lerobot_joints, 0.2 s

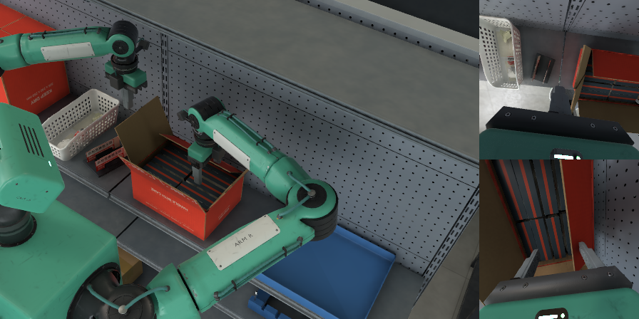R joints 105 28 -98 101 98 -85 -17, 579 -74 173, 9 0 -100, 100 -1 9, 80. L joints 103 42 -85 97 102 -102 54, 589 207 254, -1 0 -100, -6 -100 0, 0. Torso joints 654. Base. Camera -235 -583 1182, 63 32 -71, 53 -84 9
{"right_j1.pos": 104.6, "right_j2.pos": 28.0, "right_j3.pos": -98.2, "right_j4.pos": 101.1, "right_j5.pos": 97.5, "right_j6.pos": -84.6, "right_j7.pos": -17.0, "right_grip.pos": 73, "left_j1.pos": 103.0, "left_j2.pos": 41.6, "left_j3.pos": -85.4, "left_j4.pos": 97.5, "left_j5.pos": 101.7, "left_j6.pos": -101.8, "left_j7.pos": 53.7, "left_grip.pos": 0, "t1.pos": 653.9, "forward.pos": 0.0, "left.pos": 0.0, "turn_left.pos": 0.0}

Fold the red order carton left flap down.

{"right_j1.pos": 102.1, "right_j2.pos": 28.6, "right_j3.pos": -98.7, "right_j4.pos": 103.0, "right_j5.pos": 97.8, "right_j6.pos": -83.9, "right_j7.pos": -15.8, "right_grip.pos": 73, "left_j1.pos": 101.6, "left_j2.pos": 37.2, "left_j3.pos": -86.0, "left_j4.pos": 90.6, "left_j5.pos": 99.3, "left_j6.pos": -100.9, "left_j7.pos": 52.6, "left_grip.pos": 0, "t1.pos": 653.9, "forward.pos": 0.0, "left.pos": -0.1, "turn_left.pos": 0.0}
